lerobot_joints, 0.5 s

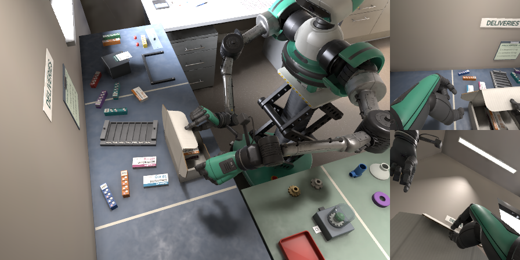R joints 86 -2 -118 66 -40 -86 130, 650 117 184, 99 13 -9, 10 -1 100, 0, tips 15 37 124, 16 55 126, 6 45 63, -10 43 55, -22 42 51. L joints 108 60 -97 72 112 -46 27, 667 307 238, 9 -59 -80, -99 -16 0, 22, tips 15 -21 124, 15 -72 125, 6 -43 74, -10 -40 66, -22 -39 59. Torso joints 236. Base. Camera 861 685 922, -24 -58 -78, -93 38 1
{"right_j1.pos": 85.7, "right_j2.pos": -2.4, "right_j3.pos": -117.6, "right_j4.pos": 65.6, "right_j5.pos": -39.9, "right_j6.pos": -86.5, "right_j7.pos": 129.7, "right_grip.pos": 0, "right_thumb_x.pos": 14.8, "right_thumb_y.pos": 36.9, "right_thumb_z.pos": 123.9, "right_index_x.pos": 16.1, "right_index_y.pos": 54.5, "right_index_z.pos": 126.4, "right_middle_x.pos": 6.2, "right_middle_y.pos": 45.4, "right_middle_z.pos": 62.9, "right_ring_x.pos": -9.9, "right_ring_y.pos": 43.3, "right_ring_z.pos": 55.5, "right_little_x.pos": -21.8, "right_little_y.pos": 41.8, "right_little_z.pos": 50.7, "left_j1.pos": 108.2, "left_j2.pos": 59.8, "left_j3.pos": -96.8, "left_j4.pos": 72.5, "left_j5.pos": 112.1, "left_j6.pos": -46.4, "left_j7.pos": 27.5, "left_grip.pos": 23, "left_thumb_x.pos": 15.2, "left_thumb_y.pos": -21.0, "left_thumb_z.pos": 124.4, "left_index_x.pos": 15.5, "left_index_y.pos": -71.8, "left_index_z.pos": 125.1, "left_middle_x.pos": 6.3, "left_middle_y.pos": -43.4, "left_middle_z.pos": 74.3, "left_ring_x.pos": -10.1, "left_ring_y.pos": -40.0, "left_ring_z.pos": 66.4, "left_little_x.pos": -21.6, "left_little_y.pos": -39.1, "left_little_z.pos": 59.3, "t1.pos": 235.5, "forward.pos": 0.0, "left.pos": 0.0, "turn_left.pos": 0.0}

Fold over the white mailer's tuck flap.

{"right_j1.pos": 87.5, "right_j2.pos": 6.6, "right_j3.pos": -110.2, "right_j4.pos": 86.8, "right_j5.pos": -33.1, "right_j6.pos": -90.2, "right_j7.pos": 117.8, "right_grip.pos": 7, "right_thumb_x.pos": 14.9, "right_thumb_y.pos": 29.8, "right_thumb_z.pos": 123.8, "right_index_x.pos": 15.4, "right_index_y.pos": 63.4, "right_index_z.pos": 126.3, "right_middle_x.pos": 6.2, "right_middle_y.pos": 44.4, "right_middle_z.pos": 64.9, "right_ring_x.pos": -10.0, "right_ring_y.pos": 42.8, "right_ring_z.pos": 55.7, "right_little_x.pos": -21.3, "right_little_y.pos": 41.4, "right_little_z.pos": 51.0, "left_j1.pos": 108.3, "left_j2.pos": 59.8, "left_j3.pos": -96.7, "left_j4.pos": 72.4, "left_j5.pos": 112.1, "left_j6.pos": -46.4, "left_j7.pos": 27.5, "left_grip.pos": 22, "left_thumb_x.pos": 15.1, "left_thumb_y.pos": -21.0, "left_thumb_z.pos": 124.4, "left_index_x.pos": 15.4, "left_index_y.pos": -72.0, "left_index_z.pos": 125.1, "left_middle_x.pos": 6.5, "left_middle_y.pos": -43.4, "left_middle_z.pos": 74.6, "left_ring_x.pos": -10.1, "left_ring_y.pos": -40.1, "left_ring_z.pos": 66.0, "left_little_x.pos": -21.4, "left_little_y.pos": -39.1, "left_little_z.pos": 59.1, "t1.pos": 235.2, "forward.pos": 0.0, "left.pos": 0.0, "turn_left.pos": 0.0}
